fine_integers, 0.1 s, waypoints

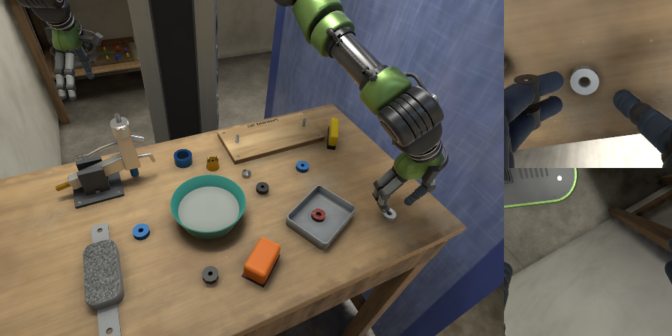R 156 -220 106, 18 0 -98, 98 0 18, 126, tips 0 -75 146, 12 74 147, -12 74 147. L 490 535 50, 0 0 -100, -13 99 0, 42, tips 0 30 145, 12 -28 147, -12 -29 147. Camera 923 180 563, -71 6 -70, 3 100 6
15557,-22019,10643,21279,21269,1869,12610,0,-7486,14558,1151,7368,14672,-1152,7368,14672,49039,53528,4956,2119,-31303,-11,4182,0,3020,14550,1152,-2849,14671,-1151,-2894,14668

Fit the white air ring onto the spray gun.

15561,-22093,10626,21285,21272,1874,12610,0,-7483,14560,1151,7361,14675,-1152,7361,14675,49228,53459,1857,1995,-31316,-28,4104,0,3027,14545,1151,-2873,14600,-1151,-2906,14661
